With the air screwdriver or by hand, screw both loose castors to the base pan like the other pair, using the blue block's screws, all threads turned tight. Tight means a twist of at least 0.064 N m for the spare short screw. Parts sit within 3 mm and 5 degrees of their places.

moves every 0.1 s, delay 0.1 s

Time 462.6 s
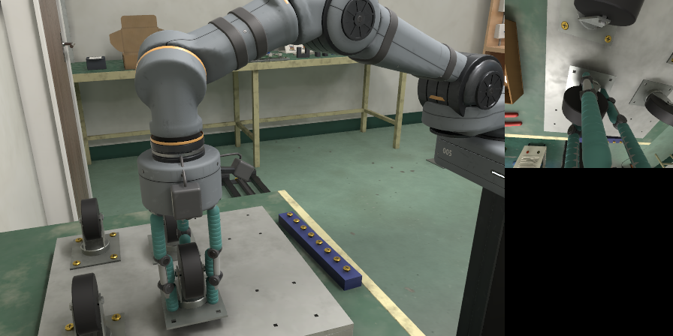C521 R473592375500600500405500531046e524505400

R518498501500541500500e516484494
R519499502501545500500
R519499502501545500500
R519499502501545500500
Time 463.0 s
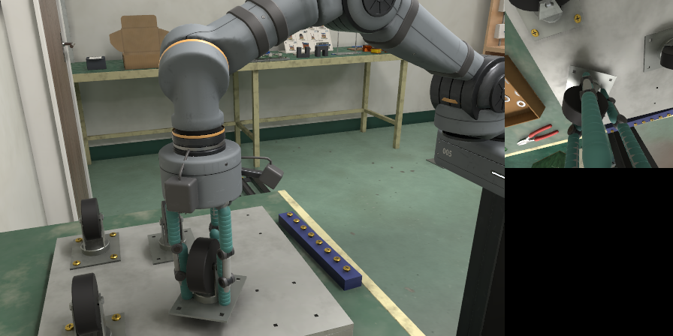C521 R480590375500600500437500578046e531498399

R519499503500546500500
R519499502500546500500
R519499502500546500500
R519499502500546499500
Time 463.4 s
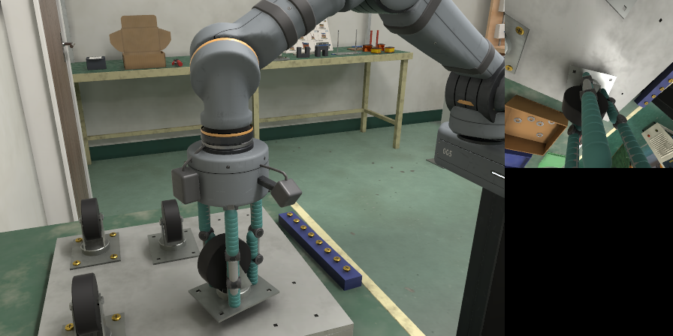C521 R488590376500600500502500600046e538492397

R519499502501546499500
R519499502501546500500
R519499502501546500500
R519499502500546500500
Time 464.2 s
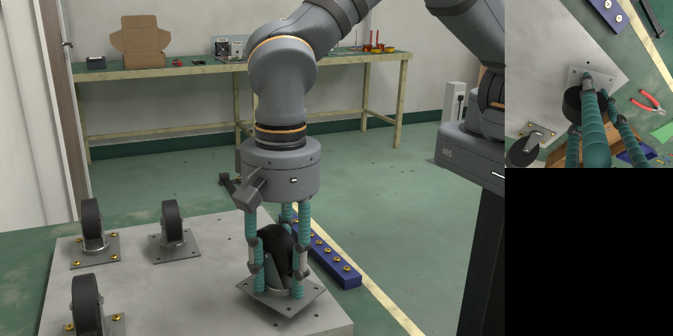C521 R504590378500600500599500515046e552486396

R509500501500523500500
R504502501500512499500
R502502500500504499500
R500503500
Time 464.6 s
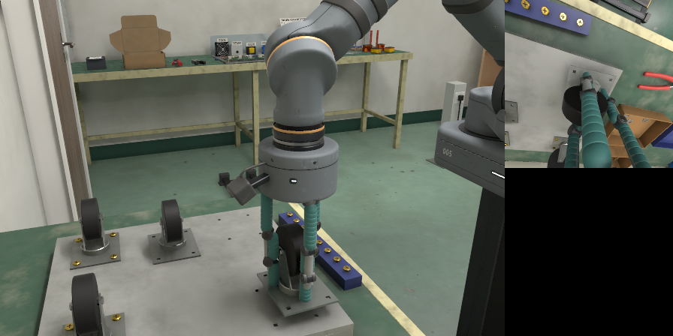C521 R509591378500600500598500478046e556486395

R500504500
R500503500
R500502500
R500502500
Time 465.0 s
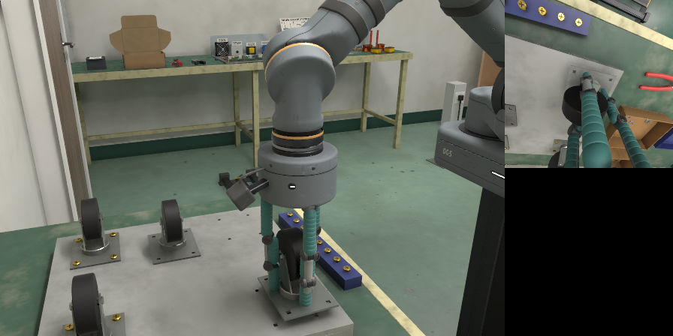C521 R509593378500600500597500478046e555487395

hold
hold
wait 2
R500499500500501500500
R499500500
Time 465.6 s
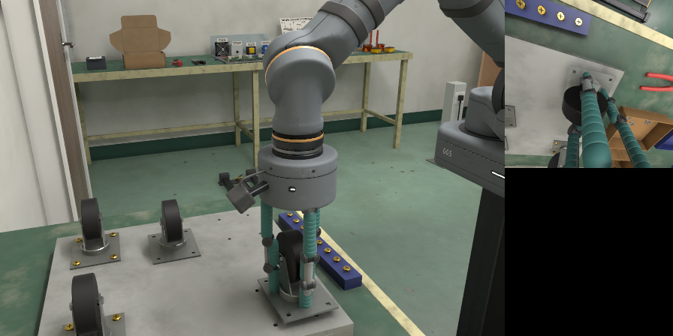C521 R509593378500600500598500478046e555487395

R496501499500501500500
R494503498500502500500
R493504498
R493503499500502501500
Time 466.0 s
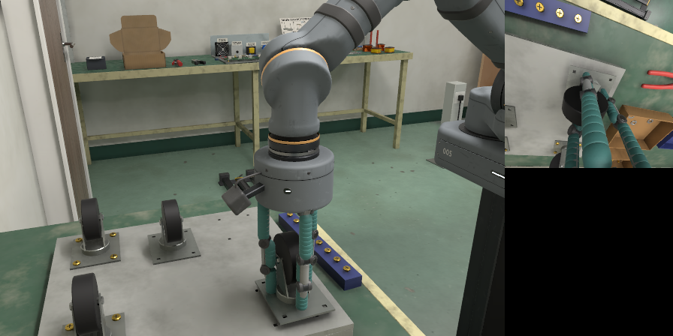C521 R507594377500600500597500476046e554488394

R495502499
R497501499
R499501500
R500502500
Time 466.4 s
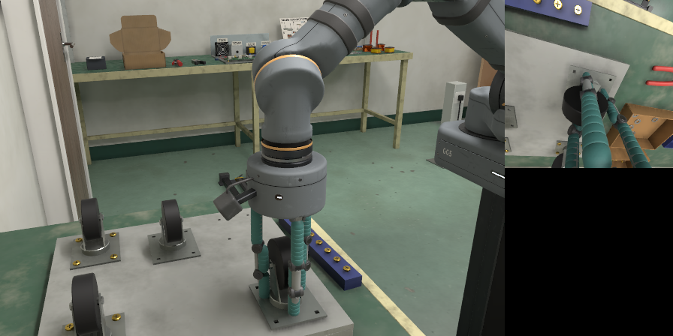C521 R505595377500600500597500474046e552490394

hold
R500500500
hold
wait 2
R500501500500500500520
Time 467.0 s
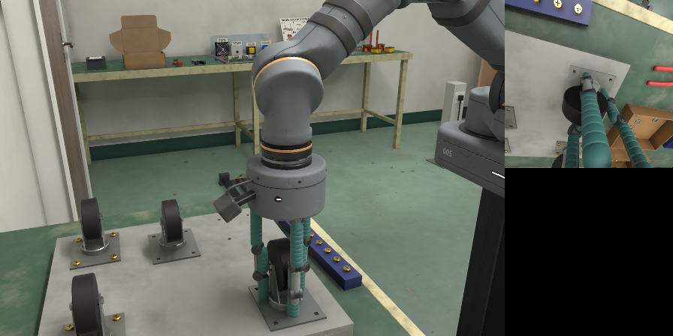C521 R505596377500600500597500474046e552490394

hold
hold
hold
hold
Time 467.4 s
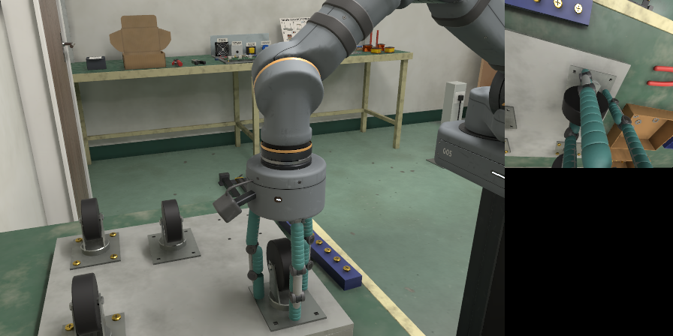C521 R505596377500600500597500474061e552490394

hold
R500498500
R500495500
R500487500
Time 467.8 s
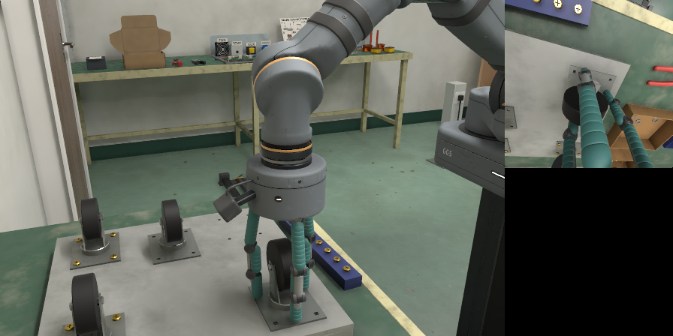C521 R505596377500600500597500474066e552490394

R500476500
R500466500
R501459501500499499500
R504457504500492499500
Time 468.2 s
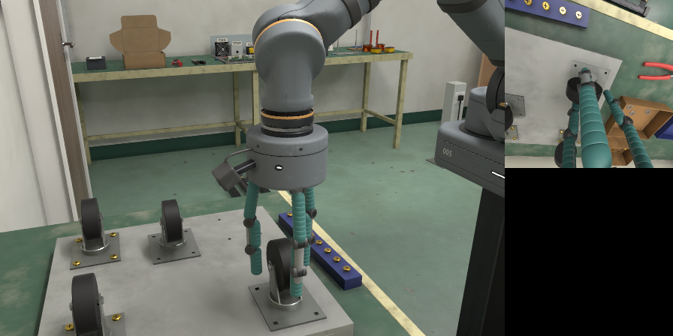C521 R505584377499600500597501474066e555485395

R509458508500481500500
R516466513500468500460
R521477518500457499460
R524488521501451499460
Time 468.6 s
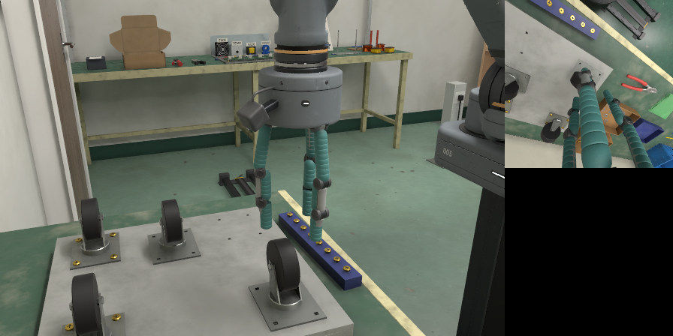C521 R510567381499600499599501510064e562476400

R525496522501448499460
R526500521500448499500
R526501521500448499500
R525505521501449499500
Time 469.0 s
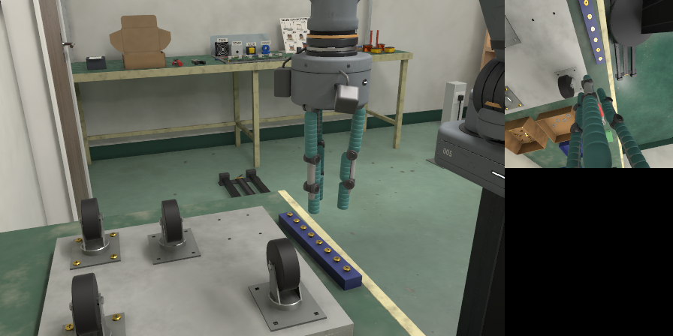C521 R521565391499600499563501577030e572469407

R525511521501450499500e516494508
R521521518500457499500e509497504
R516531512500468499500
R509538507501480500500
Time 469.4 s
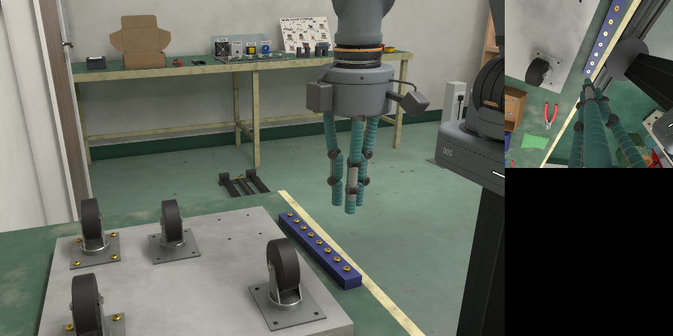C521 R531572399500600499500501600020e579465411

R503540503501491500500
R501536501
R501530501
R500522500
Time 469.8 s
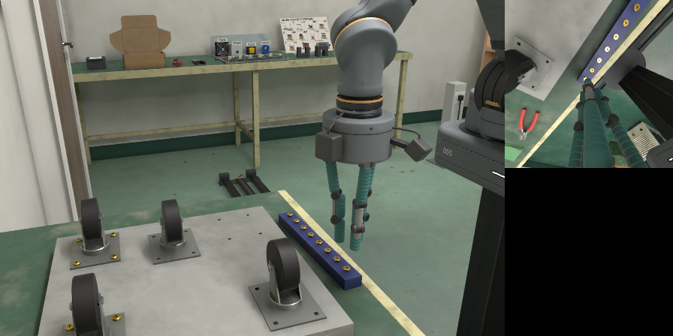C521 R533589400500600500487500599020e570469409

R500513500
R500506500
R500502500
R500501500
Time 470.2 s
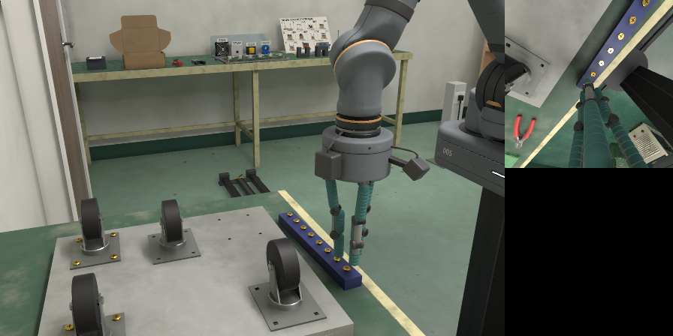C521 R533594400500600500487500599020e566472407

hold
hold
hold
R499502499
R498505498500501500500
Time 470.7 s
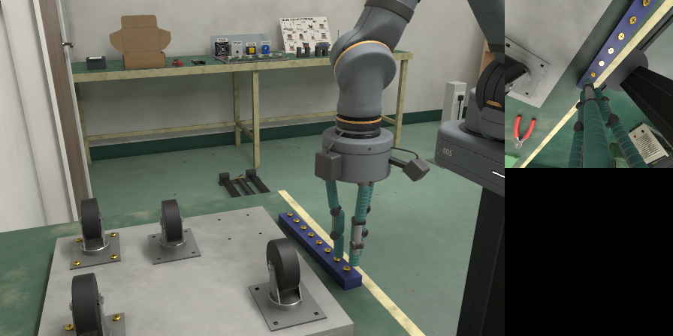C521 R533594400500600500487500599020e565472407

R497507497500502500500
R497507497499502500500
R499506498
R500506499
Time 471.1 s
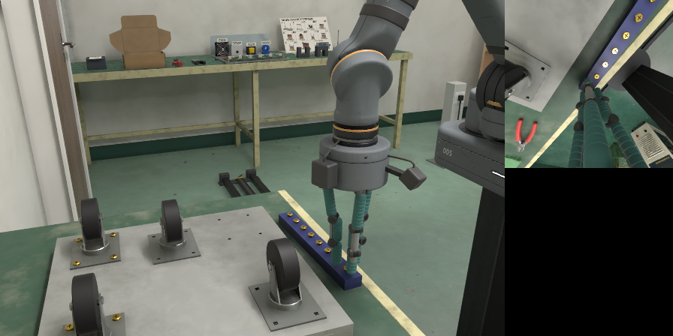C521 R531597399500600499490501599020e563474406

R500505500
R500503500
hold
hold
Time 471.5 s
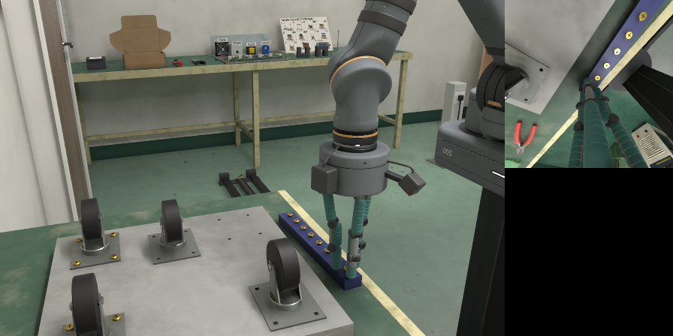C521 R532599399500600499490501599020e561475406

R500500500500500500480
hold
hold
hold
hold
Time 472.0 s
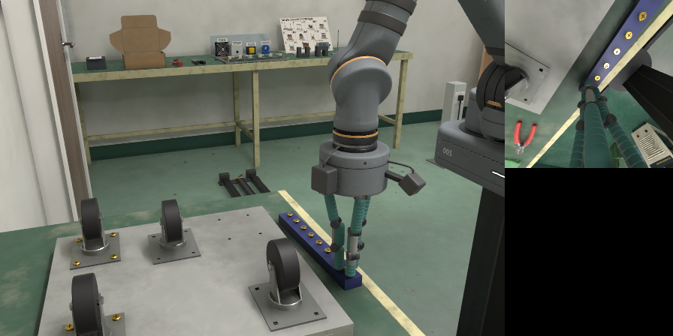C521 R532599399500600499490501599012e561475406

hold
hold
hold
R500497500
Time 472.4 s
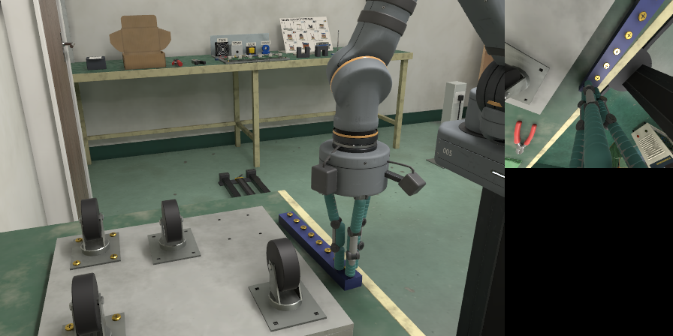C521 R532599399500600499490501599011e561475406

R499492499
R499483495500496500500
R498477488500490500500
R495480474501481500500
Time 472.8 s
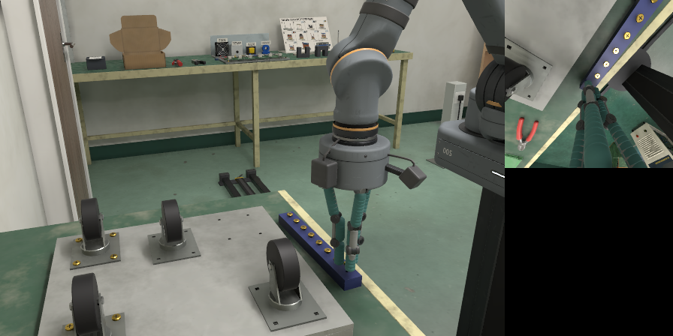C521 R531595398500600499487501599011e564473406

R490486461500471500500
R481494454500463500500
R474499454499460500500
R471502461499464500500
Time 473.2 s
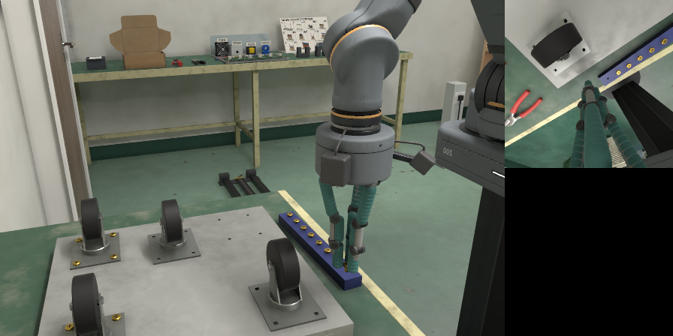C521 R527588383500600501449499586011e565473400

R473504472499472500500
R482505484499482500500
R491504493499491500500
R497503498
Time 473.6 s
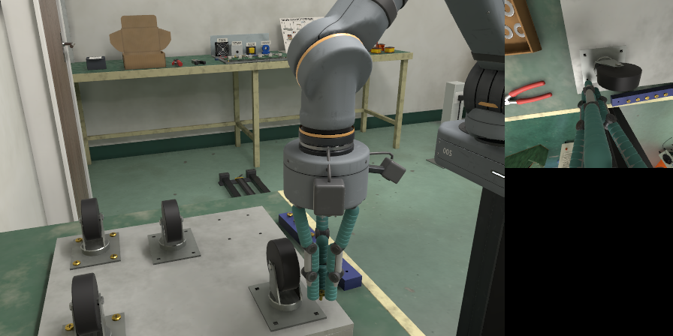C521 R516590370501600501417500556011e555480393

R499503499499500501500
R499503500
R500502500
hold
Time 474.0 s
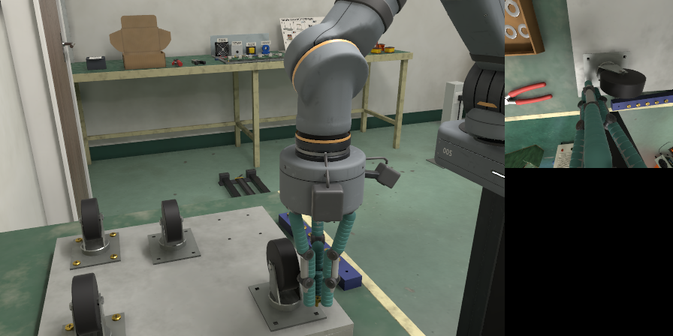C521 R515591369500600500416500554011e555481393

hold
hold
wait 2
R500503501
R500505501
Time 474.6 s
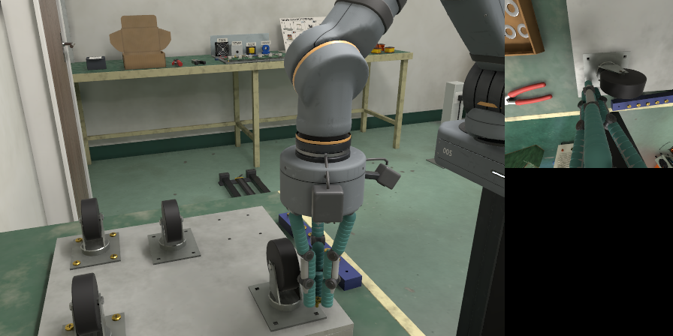C521 R515591369500600500416500554011e555481393

R500506501
R500505500
R500504500
R500503500
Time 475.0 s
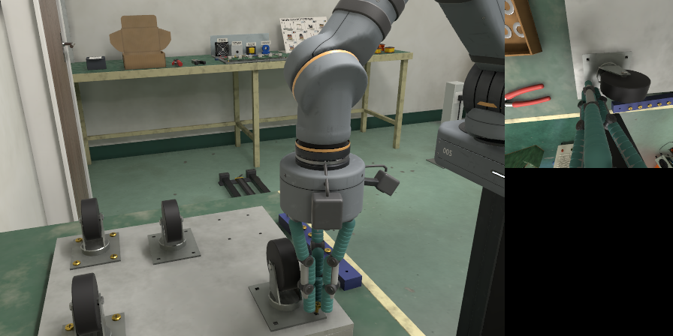C521 R515594370500600500416500554011e554482393

R500503500
R500504500
R500503500
R500502500
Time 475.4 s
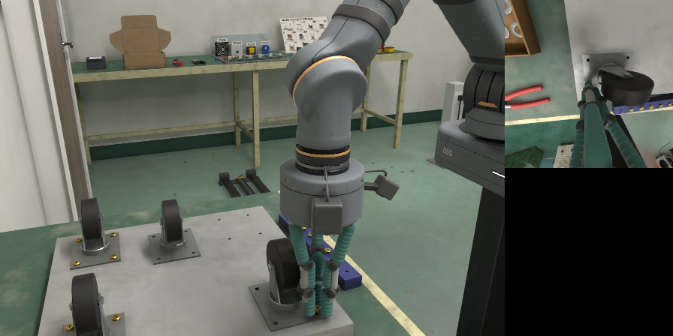C521 R515595370500600500416500554011e553482392

hold
hold
R500502500
hold
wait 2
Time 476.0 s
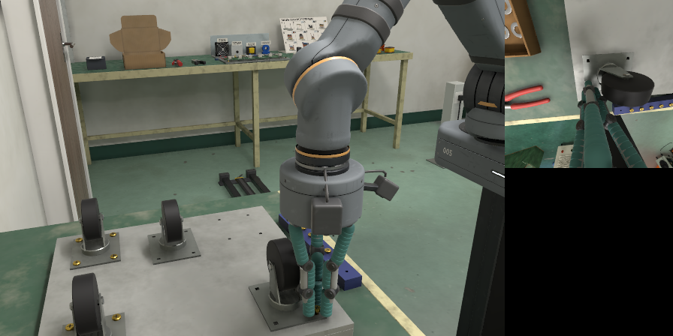C521 R515595370500600500416500555010e553482392

hold
R500501500
R500499500
hold
R501499501
hold
R500500500
